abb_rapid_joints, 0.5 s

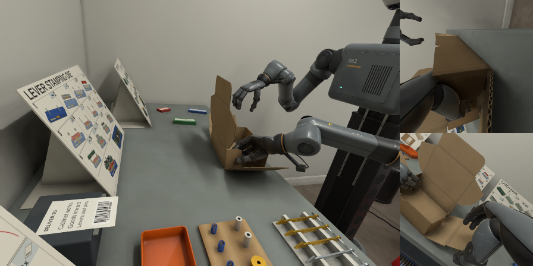R joints 2 30 -17 135 8 -83 34, 508 -210 142, 16 3 -99, 99 -1 16, 57, tips 16 10 124, 27 83 124, 6 83 124, -16 84 121. L joints 28 30 -36 91 62 -36 -91, 668 50 31, 79 -15 -59, 19 98 0, 0, tips 14 -42 122, 24 -57 125, 6 -54 125, -13 -52 121. Torso joints 642. Base. Camera 1037 574 369, -35 -86 -38, -94 33 11
T_ROB_R: MoveAbsJ [2.2,30.1,-17.3,134.8,8.5,-83.4,34.4], vmax, fine, tool0;
T_ROB_R: g_MoveTo 57.2;
T_ROB_R: Set_thumb [16.4,9.7,123.6];
T_ROB_R: Set_index [26.9,83.3,124.5];
T_ROB_R: Set_middle [5.6,83.5,124.3];
T_ROB_R: Set_ring [-15.9,84.1,121.2];
T_ROB_L: MoveAbsJ [27.7,30.1,-36.0,91.1,62.3,-36.3,-90.8], vmax, fine, tool0;
T_ROB_L: g_MoveTo 0.0;
T_ROB_L: Set_thumb [14.1,-41.8,122.2];
T_ROB_L: Set_index [24.3,-56.5,125.0];
T_ROB_L: Set_middle [5.6,-53.5,124.8];
T_ROB_L: Set_ring [-13.0,-51.7,120.6];
Set_torso [642.5];
Set_base [0.0,0.0,0.0];

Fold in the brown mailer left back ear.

T_ROB_R: MoveAbsJ [-13.4,31.3,-1.5,132.0,20.1,-67.1,24.4], vmax, fine, tool0;
T_ROB_R: Set_thumb [16.3,9.1,123.6];
T_ROB_R: Set_index [27.0,82.9,124.4];
T_ROB_L: MoveAbsJ [28.2,29.6,-36.6,88.1,65.1,-35.3,-94.2], vmax, fine, tool0;
T_ROB_L: Set_thumb [20.6,-70.1,108.0];
T_ROB_L: Set_index [23.2,-37.4,116.4];
T_ROB_L: Set_middle [5.6,-42.7,119.5];
T_ROB_L: Set_ring [-13.0,-47.5,118.9];
Set_torso [641.6];
Set_base [-0.1,0.0,0.0];
